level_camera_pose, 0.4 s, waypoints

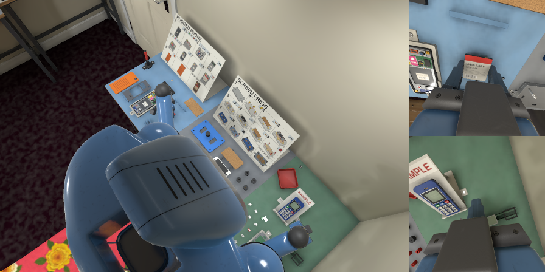R 436 1307 110, 38 91 18, 44 -1 -90, 0. L -201 1376 741, 0 100 0, 61 0 -79, 57. Base. Camera 1407, 0 92 40, 100 0 0
R609827278538591518544499410000 L450844435500600500561500421057 B500500500

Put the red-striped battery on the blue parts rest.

L450845435499600500561500421055
